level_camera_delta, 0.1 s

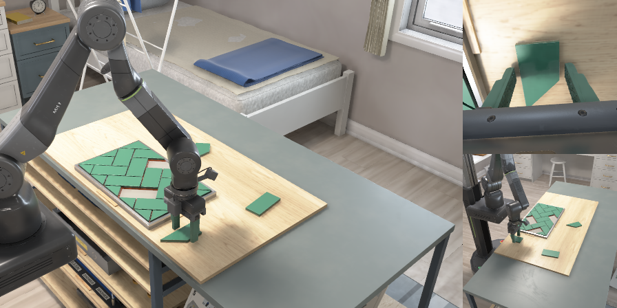R -92 939 1147, 0 100 0, 71 0 -71, 62. Base. Camera 970, 2 52 85, 100 -3 0

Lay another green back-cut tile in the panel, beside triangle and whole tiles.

R500500500500500500483 B500500500
